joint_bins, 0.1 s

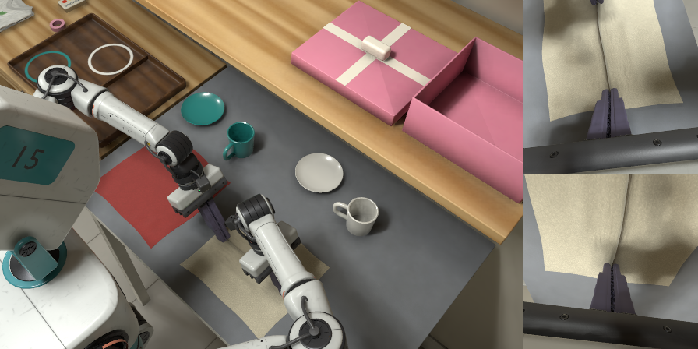R joints 103 37 -108 109 -91 95 -22, 429 -230 17, 2 -34 -94, 100 4 1, 2. L joints 92 31 -98 107 -83 55 -15, 420 -25 18, 1 -49 -87, -100 -3 0, 2. Torso joints 251. Camera 82 -527 1140, 39 41 -82, 72 -69 -1

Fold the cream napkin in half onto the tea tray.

132 129 131 128 132 132 127 8 131 129 131 129 132 132 128 3 128
